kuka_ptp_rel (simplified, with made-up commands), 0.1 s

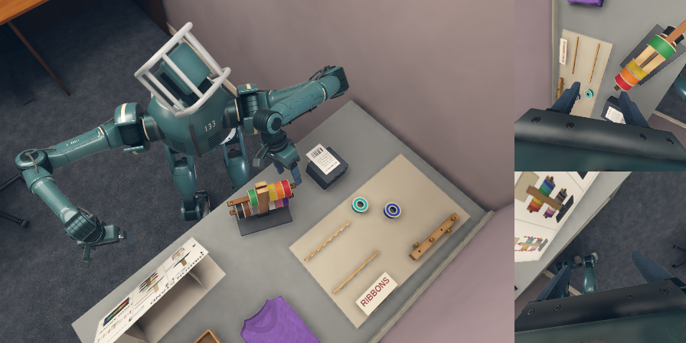R joints 126 61 -110 101 -71 98 -141, 432 -319 162, 0 0 -100, 0 -100 0, 110. L joints 159 52 -114 113 -69 104 -7, 372 275 326, 40 25 -88, -75 -46 -47, 71. Torso joints 351. Base. Camera 765 116 1274, -41 6 -91, 18 98 -1

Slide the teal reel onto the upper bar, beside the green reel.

L: PTP_REL {A1 -2.42, A2 5.50, A3 1.70, A4 1.71, A5 -2.42, A6 -0.52, A7 -0.22}
